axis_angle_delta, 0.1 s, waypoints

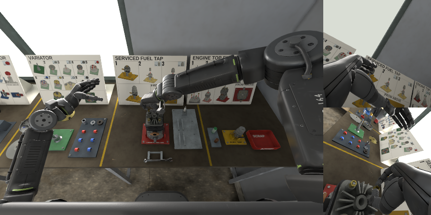R 479 57 185, 0 -1 -100, 42 91 -1, 1, tips 15 29 90, 15 48 92, 5 37 54, -8 34 49, -18 34 44. L 504 256 298, 38 -90 -22, -92 -35 -17, 81, tips 13 10 103, 18 -89 104, 3 -89 105, -11 -90 102, -24 -88 86. Base. Head 0 53. Camera 128 2 674, 60 0 -80, 0 -100 0

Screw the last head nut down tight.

right position: -0.1 -0.1 -0.1; gripper: 0.3; thumb: -0.9 -0.1 0.0; index: 0.8 0.1 0.0; middle: 0.0 0.0 0.3; ring: 0.0 0.0 0.2; little: 0.0 0.0 0.1
left position: 0.0 0.0 0.0; rotation: 0.73 -0.68 0.02 0.1
base: 0.0 0.0 0.0
head: -0.2 0.0
